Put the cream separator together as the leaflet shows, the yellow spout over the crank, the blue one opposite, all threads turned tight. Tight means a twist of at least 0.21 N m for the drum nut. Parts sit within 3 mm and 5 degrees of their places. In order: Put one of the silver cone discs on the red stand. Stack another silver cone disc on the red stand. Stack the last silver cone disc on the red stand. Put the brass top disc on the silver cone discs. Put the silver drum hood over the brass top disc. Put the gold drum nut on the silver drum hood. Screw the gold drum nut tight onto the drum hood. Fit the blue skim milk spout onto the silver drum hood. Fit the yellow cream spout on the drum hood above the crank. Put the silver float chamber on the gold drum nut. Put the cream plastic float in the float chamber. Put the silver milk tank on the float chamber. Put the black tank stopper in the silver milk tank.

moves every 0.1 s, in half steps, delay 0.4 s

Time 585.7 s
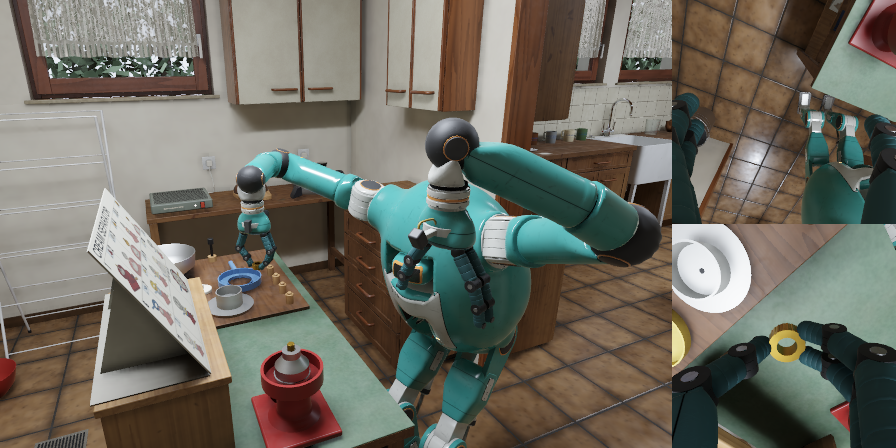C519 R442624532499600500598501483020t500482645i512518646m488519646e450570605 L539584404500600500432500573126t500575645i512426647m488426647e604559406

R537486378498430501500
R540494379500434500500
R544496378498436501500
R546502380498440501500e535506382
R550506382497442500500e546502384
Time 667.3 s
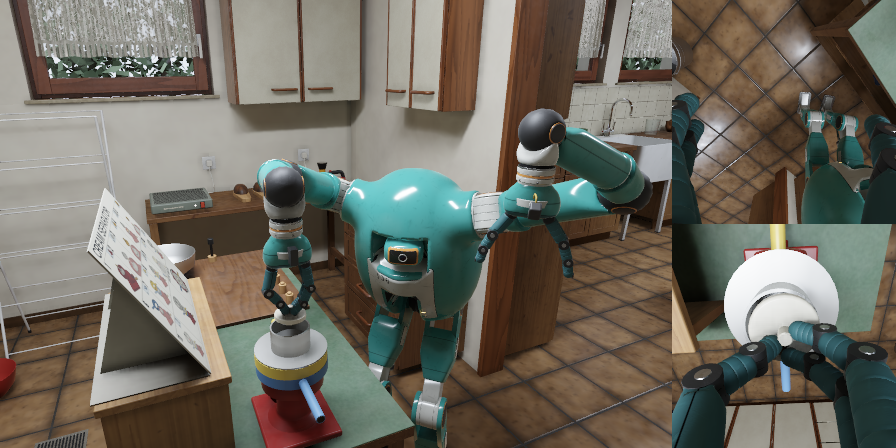C519 R474607440500600500593500538001t500490645i512512647m488505645e466561514 L584584438500600500407500537126t500575645i512426647m488426647e642559468

hold
R498510497
R494520495
R495532496
R499538498
R500534500
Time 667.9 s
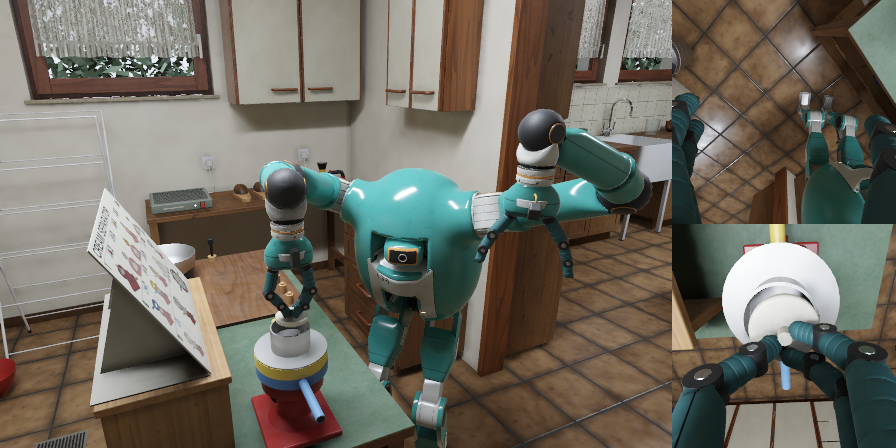C519 R474608439500600500593500537001t500490645i512512647m488505645e467562513 L584584438500600500407500537126t500575645i512426647m488426647e642559468

R500524500
R500514500
hold
hold
hold
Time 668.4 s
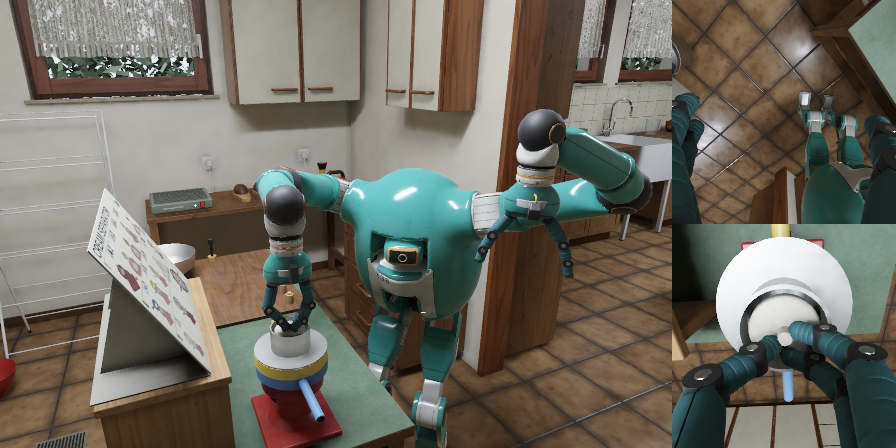C519 R473616439500600500593500538001t500490645i512512647m488505645e465565512 L584584438500600500407500537126t500575645i512426647m488426647e642559468

R500498500t500502499i500496498
R500496500t500499500i500499500
R500492500t500498500i500502500m500502500
R500490500t500497500i500503500m500503500
R500488500t500497500i500504500m500505500
R498484501
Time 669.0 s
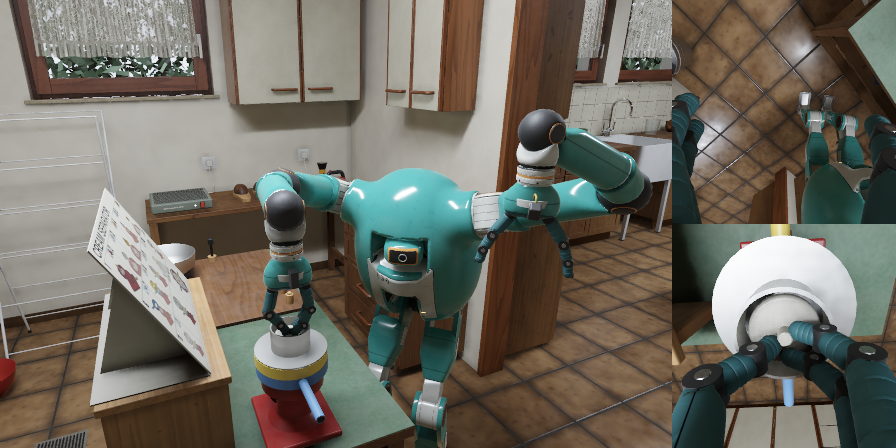C519 R473617439500600500593500537002t500489645i512512647m488505645e464566512 L584584438500600500407500537126t500575645i512426647m488426647e642559468

R494472509500504500500i500500499m500505501
R487462519500506500500i500499500m500505501
R471464541500508500500m500504501e454464539
R456476565500510500500i500499500e425462560
R441492585500514497500e404474578
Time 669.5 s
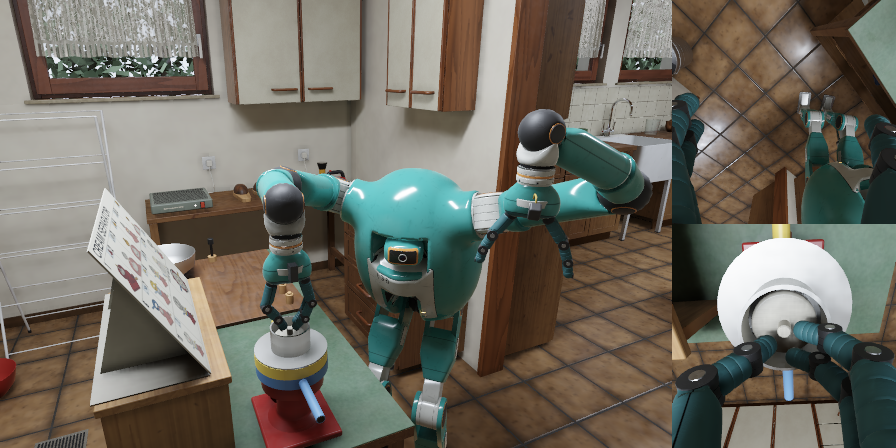C519 R473614439500600500593500537010t500485646i512516647m488509645e465565512 L584584438500600500407500537126t500575645i512426647m488426647e642559468

R432504597500518497500e400484593
R429514602502520499500e408494598
R430516604502520499500e421498598
R430518601502522499500e431502603
R429516602500522500500e441504605
